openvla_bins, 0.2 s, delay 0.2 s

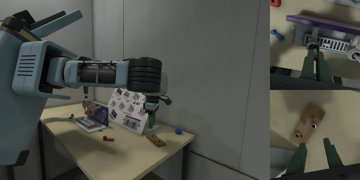R 87 178 740, -2 99 15, -36 13 -92, 34. L -344 14 1001, -3 99 14, 67 13 -73, 6. Base. Camera 376, 1 -99 -14

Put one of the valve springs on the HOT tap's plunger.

130 131 127 128 130 129 80 128 128 128 128 128 128 0 128 128 128
